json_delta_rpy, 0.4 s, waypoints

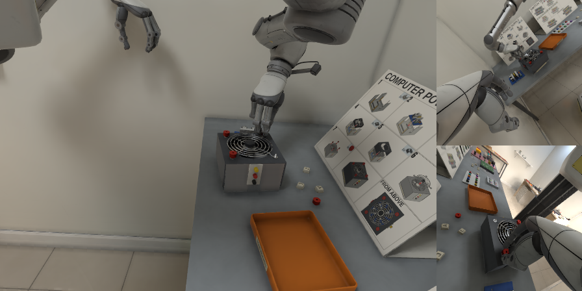R 607 -138 110, -5 0 -100, -99 -11 5, 9, tips 16 36 134, 25 64 135, 6 60 135, -11 46 61. L 502 258 270, 0 0 -100, -56 83 0, 49, tips 13 -18 134, 25 -84 135, 6 -84 135, -11 -84 131. Base. Camera -1 -447 438, 69 52 -50, 63 -77 7

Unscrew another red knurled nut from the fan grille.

{"right": {"position": {"x": 0.1, "y": -0.3, "z": 2.4}, "rotation": {"roll": -0.2, "pitch": 0.0, "yaw": -6.4}, "grip": 0.06, "thumb": {"thumb_x": 0.0, "thumb_y": 0.4, "thumb_z": -0.1}, "index": {"index_x": -0.1, "index_y": 0.2, "index_z": 0.0}, "middle": {"middle_x": 0.0, "middle_y": 0.3, "middle_z": -0.2}, "ring": {"ring_x": 0.0, "ring_y": 1.1, "ring_z": -0.2}}, "left": {"position": {"x": 0.1, "y": 0.2, "z": 0.0}, "grip": 0.48, "thumb": {"thumb_x": -0.2, "thumb_y": 0.3, "thumb_z": 0.0}, "index": {"index_x": 0.0, "index_y": 0.0, "index_z": -0.3}, "middle": {"middle_x": 0.5, "middle_y": 0.0, "middle_z": 0.1}, "ring": {"ring_x": 0.0, "ring_y": 0.5, "ring_z": 0.0}}}
